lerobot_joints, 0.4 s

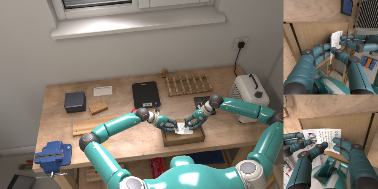R joints 76 68 -66 110 -74 61 -36, 431 -114 965, 0 51 -86, -1 -86 -51, 11, tips 0 -15 146, 12 13 146, -12 14 147. L joints 78 53 -69 106 -74 44 -36, 432 -31 973, -1 -74 -67, -7 -67 74, 0, tips 0 8 145, 12 -6 146, -12 -5 147. Torso joints 481. Base. Camera -310 202 2194, 64 -5 -77, -13 -99 -4
{"right_j1.pos": 76.5, "right_j2.pos": 68.0, "right_j3.pos": -65.9, "right_j4.pos": 110.3, "right_j5.pos": -73.8, "right_j6.pos": 60.7, "right_j7.pos": -36.0, "right_grip.pos": 9, "right_thumb_x.pos": 0.0, "right_thumb_y.pos": -15.3, "right_thumb_z.pos": 145.5, "right_index_x.pos": 11.5, "right_index_y.pos": 12.7, "right_index_z.pos": 146.4, "right_middle_x.pos": -11.5, "right_middle_y.pos": 13.7, "right_middle_z.pos": 146.7, "left_j1.pos": 77.7, "left_j2.pos": 52.7, "left_j3.pos": -68.8, "left_j4.pos": 106.1, "left_j5.pos": -74.2, "left_j6.pos": 43.5, "left_j7.pos": -36.0, "left_grip.pos": 0, "left_thumb_x.pos": 0.0, "left_thumb_y.pos": 7.9, "left_thumb_z.pos": 145.1, "left_index_x.pos": 11.5, "left_index_y.pos": -5.9, "left_index_z.pos": 145.7, "left_middle_x.pos": -11.5, "left_middle_y.pos": -4.8, "left_middle_z.pos": 146.5, "t1.pos": 481.1, "forward.pos": 0.0, "left.pos": 0.0, "turn_left.pos": 0.0}

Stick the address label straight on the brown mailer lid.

{"right_j1.pos": 76.3, "right_j2.pos": 67.8, "right_j3.pos": -66.0, "right_j4.pos": 110.2, "right_j5.pos": -73.9, "right_j6.pos": 60.6, "right_j7.pos": -36.2, "right_grip.pos": 14, "right_thumb_x.pos": 0.0, "right_thumb_y.pos": -15.5, "right_thumb_z.pos": 145.1, "right_index_x.pos": 11.5, "right_index_y.pos": 20.6, "right_index_z.pos": 148.5, "right_middle_x.pos": -11.5, "right_middle_y.pos": 17.2, "right_middle_z.pos": 148.1, "left_j1.pos": 77.7, "left_j2.pos": 52.7, "left_j3.pos": -68.8, "left_j4.pos": 106.2, "left_j5.pos": -74.2, "left_j6.pos": 43.6, "left_j7.pos": -36.0, "left_grip.pos": 5, "left_thumb_x.pos": 0.0, "left_thumb_y.pos": 14.2, "left_thumb_z.pos": 145.5, "left_index_x.pos": 11.5, "left_index_y.pos": -12.3, "left_index_z.pos": 146.1, "left_middle_x.pos": -11.5, "left_middle_y.pos": -12.4, "left_middle_z.pos": 146.8, "t1.pos": 480.8, "forward.pos": 0.0, "left.pos": -0.1, "turn_left.pos": 0.0}
